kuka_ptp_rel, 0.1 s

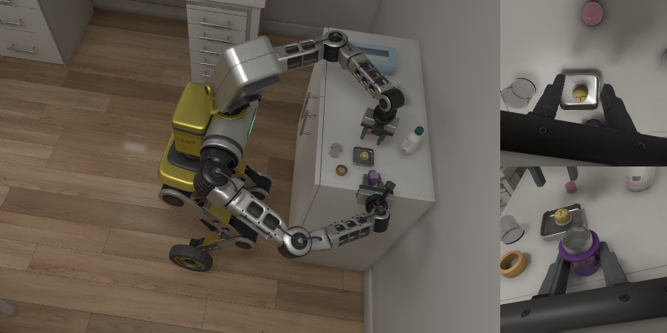R joints 72 21 -79 59 -41 58 -81, 547 38 16, -7 92 -39, 100 8 0, 38. L joints 100 34 -93 82 98 -93 130, 513 170 69, 0 0 -100, 99 -13 0, 48. Torso joints 261. Base. Camera 235 -791 1289, -7 51 -86, 97 25 7

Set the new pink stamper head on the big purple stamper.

R: GRIP(0.5)
L: PTP_REL {A1 -0.11, A2 2.16, A3 0.16, A4 -0.12, A5 -0.37, A6 -0.34, A7 -2.25}
